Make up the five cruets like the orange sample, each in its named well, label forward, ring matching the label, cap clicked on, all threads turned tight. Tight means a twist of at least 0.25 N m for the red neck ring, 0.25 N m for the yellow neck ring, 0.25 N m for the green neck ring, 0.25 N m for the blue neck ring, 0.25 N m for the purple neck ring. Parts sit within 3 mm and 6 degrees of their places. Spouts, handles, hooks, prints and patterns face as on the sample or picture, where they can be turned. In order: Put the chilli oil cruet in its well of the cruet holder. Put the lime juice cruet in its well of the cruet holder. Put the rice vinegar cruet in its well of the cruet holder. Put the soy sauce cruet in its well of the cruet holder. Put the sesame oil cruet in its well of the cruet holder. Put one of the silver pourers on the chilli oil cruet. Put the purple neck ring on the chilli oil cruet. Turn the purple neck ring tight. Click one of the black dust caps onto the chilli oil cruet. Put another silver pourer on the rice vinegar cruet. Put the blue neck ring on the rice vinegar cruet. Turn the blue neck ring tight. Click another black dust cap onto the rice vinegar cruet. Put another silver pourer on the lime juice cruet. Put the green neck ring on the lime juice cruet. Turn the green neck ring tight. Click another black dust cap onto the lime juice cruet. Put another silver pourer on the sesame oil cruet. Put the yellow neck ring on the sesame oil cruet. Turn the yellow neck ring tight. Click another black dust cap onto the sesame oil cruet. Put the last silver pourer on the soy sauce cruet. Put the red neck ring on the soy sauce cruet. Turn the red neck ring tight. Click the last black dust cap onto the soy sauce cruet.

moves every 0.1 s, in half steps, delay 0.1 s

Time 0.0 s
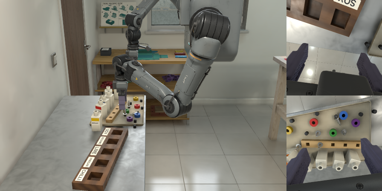C521 R484627677500600500499500400094e530508708 L473646593500600500501500600094e533619531

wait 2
Le486498490
Le476496484
Le475494486
Le476494488
hold
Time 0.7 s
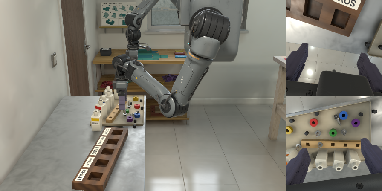C521 R484627677500600500499500400094e530508708 L472646593500600500501500600094e529618529

Le491496495
hold
hold
hold
hold
B500500506
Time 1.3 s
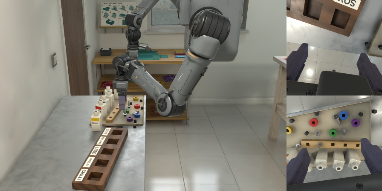C521 R484627677500600500499500400094e530508708 L473646593500600500501500600094e526617528

B499501517
B498503531
B498504543
B497504553
B497505561
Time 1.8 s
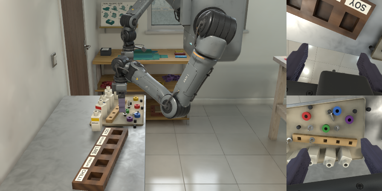C521 R476627668500600500508500400094e518508703 L472646583500600500492500600094e531617523

B496505568
B496505572
B496506573
B496506572
B496505568
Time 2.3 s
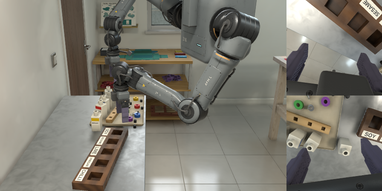C521 R456627638500600500534500406094e488508683 L475646555500600500466500594094e548617512

B497505562
B497504553
B498503544
B498502533
B499502520
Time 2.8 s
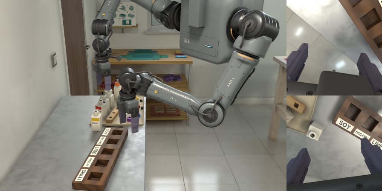C521 R447627608500600500554500416094e468508659 L483646532500600500446500584094e564617507

hold
hold
hold
hold
hold
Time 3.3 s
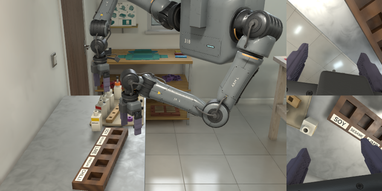C521 R446627604500600500557500418094e465508656 L485646529500600500443500582094e567617506

L501498475501494503500
L501494450503488505500
L502492432502484507500
L505490424501482509500
L508488414501480509500
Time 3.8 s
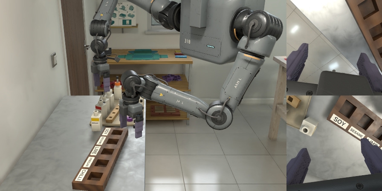C521 R446627603500600500557500418094e465508656 L485644519496600501437497577094e570618503

L512486407499480510500
L516484402496480511500
L521482400496478511500
L523478398495478511500
L528474398493478510500
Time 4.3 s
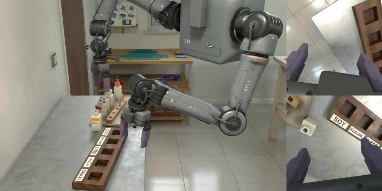C521 R446627603500600500557500418094e465508656 L489640493486599499423490564094e579620494

L531472399493480510500
L534470404493480510500
L537470409490480512500e536494459
L537468415489482509500e536492459
L536468425489486507500e530492470
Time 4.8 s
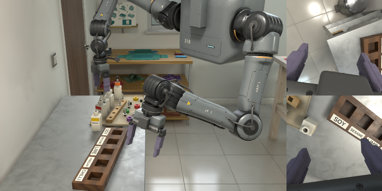C521 R446627603500600500557500418094e465508656 L498632465476596488414485548094e588619484

L529474440491488508500e526494477
L517486465e515496486
Le504498495
hold
hold
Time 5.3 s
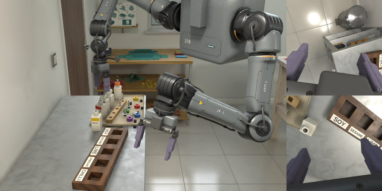C521 R446627603500600500557500418094e465508656 L505626452473594480411483541094e594618479

hold
R499500504
R496498513500496500500
R490496526503492499500e510492509
R486494538503490499500e514486509
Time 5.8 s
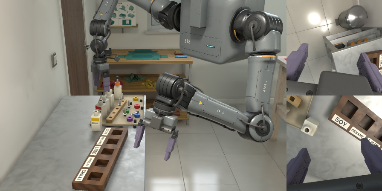C521 R445627605500600500559500419094e466508657 L505627452473594480411483541094e594618479

R483492549503488499500e520486517
R483492562503484497500e524488524
R483492570503482497500
R487492576501482496500
R492492579499480496500
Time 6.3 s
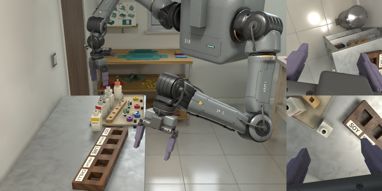C521 R441625622502600503570500428094e472505662 L505627452473594480411483542094e594618479

R499494579497478495500e537496535
R504498576495478494500e538504539
R509502572494478494500e537506537
R511504566492480493500e534506532
R516506557491482495500e531508528
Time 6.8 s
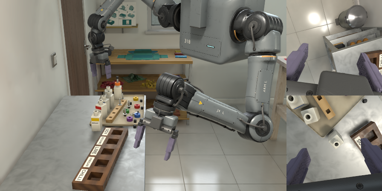C521 R441624643508600499583493444094e482504672 L505627453473594480411483541094e594618479

R519506548491482495500e528508525
R517508539492484498500e523510522
R514508529492488498500e519512519
R510506522494492498500e513508512
R507504513496494499500e506504506
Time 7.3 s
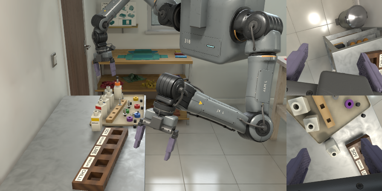C521 R445626654512599492589486458094e490506679 L505627453473594480411483541094e594618479

R503500505
R502500501
R500500500
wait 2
R499500502
R496500507501498503500
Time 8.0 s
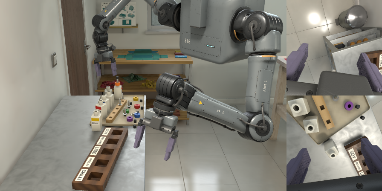C521 R446626655512599491590485460094e491506680 L505627453473594480411483541094e594618479

R490500518501496504500e508506507
R486500531501492504500e516512515
R483500543502490507500e516514515
R482502551501486509500e519516519
R482504559501484509500e523522522
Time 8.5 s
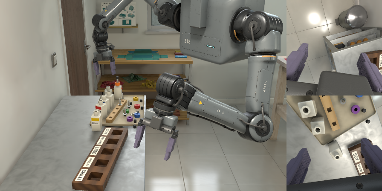C521 R443626662508599492593489465094e493509682 L505627453473594480411483541094e594618479

R484508566503482509500e525526522
R487510569503480509500e521526519
R491514569504480508500e521530519
R494518565504478508500e519534519
R499520563505476506500e519536519
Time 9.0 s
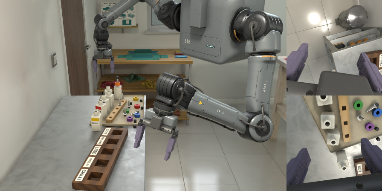C521 R439629680501600495598498482094e499516688 L505627453473594480411483541094e593618479

R503522559505476504500e516536515
R505524552504476501500e511534512
R507524544503478499500e511536512
R508522536502480501500e510532509
R508520530504484501500e506524506
